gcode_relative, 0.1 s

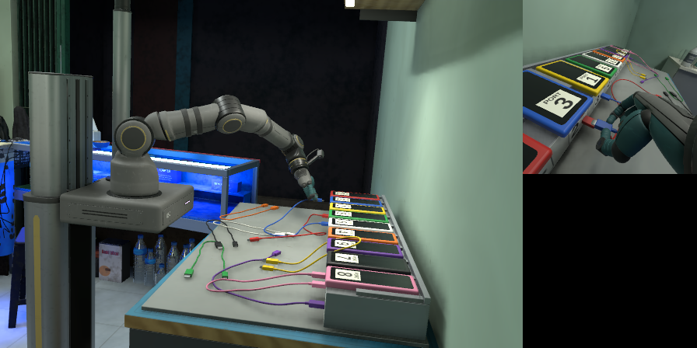R 555 242 922, 49 -1 -87, -3 -100 0, 3, tips 14 26 90, 15 47 93, 6 37 53. Base. Camera 618 -1233 1250, -16 97 -17, 98 17 6

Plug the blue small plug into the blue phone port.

G91 G1 X0.0 Y0.0 Z0.0 A0.0 B0.0 C0.0 S0.0
